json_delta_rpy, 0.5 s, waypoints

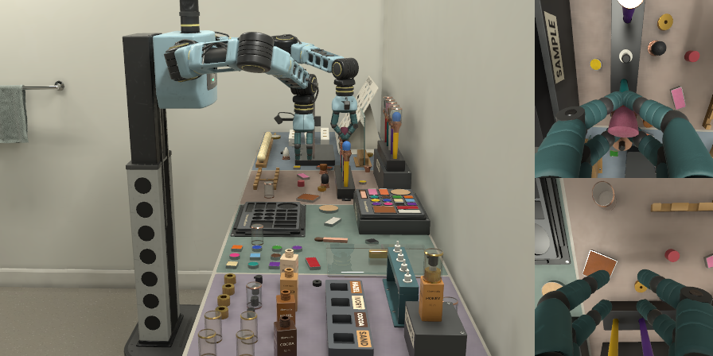R 421 -139 951, 0 0 -100, 0 100 0, 28, tips 18 -22 131, 19 22 131, -19 22 131, -19 -21 131. L 554 15 982, 0 0 -100, -100 -4 0, 0, tips 20 4 130, 19 -6 131, -19 -5 131, -19 5 130. Base. Camera 450 -2092 1424, -7 96 -27, 100 7 -2

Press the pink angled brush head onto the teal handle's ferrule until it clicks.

{"right": {"position": {"x": -0.3, "y": 0.4, "z": 0.0}, "index": {"index_x": 0.0, "index_y": 0.4, "index_z": 0.1}, "middle": {"middle_x": 0.0, "middle_y": 0.0, "middle_z": 0.5}, "ring": {"ring_x": 0.0, "ring_y": -0.4, "ring_z": 0.1}}, "left": {"position": {"x": -0.5, "y": 0.6, "z": -20.7}, "thumb": {"thumb_x": -1.5, "thumb_y": -19.2, "thumb_z": -11.8}, "index": {"index_x": 0.0, "index_y": 30.9, "index_z": -20.9}, "middle": {"middle_x": 0.0, "middle_y": 28.9, "middle_z": -19.7}, "ring": {"ring_x": 0.0, "ring_y": -28.5, "ring_z": -19.8}}, "base": {"forward": 0.0, "left": 0.3, "turn_left": 0.0}}
